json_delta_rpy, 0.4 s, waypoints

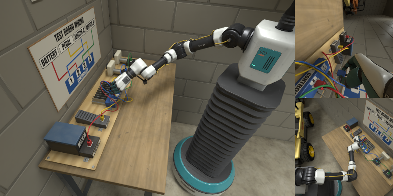R 485 -622 130, 40 -67 -63, 87 50 1, 6, tips 15 32 124, 15 61 125, 7 45 62, -10 42 56, -22 42 51. Base. Camera 946 -6 782, -58 -44 -68, -64 77 6

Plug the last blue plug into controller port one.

{"arm": {"position": {"x": 0.2, "y": 0.0, "z": -5.8}, "rotation": {"roll": 0.1, "pitch": 0.0, "yaw": -0.1}, "grip": 0.00, "thumb": {"thumb_x": 1.0, "thumb_y": 13.5, "thumb_z": -4.2}, "index": {"index_x": 2.1, "index_y": -13.8, "index_z": -4.5}, "middle": {"middle_x": 0.0, "middle_y": 0.0, "middle_z": -0.1}, "ring": {"ring_x": -0.1, "ring_y": -0.1, "ring_z": 0.5}, "little": {"little_x": 0.4, "little_y": 0.0, "little_z": -0.2}}, "base": {"forward": 0.0, "left": 0.1, "turn_left": 0.0}}
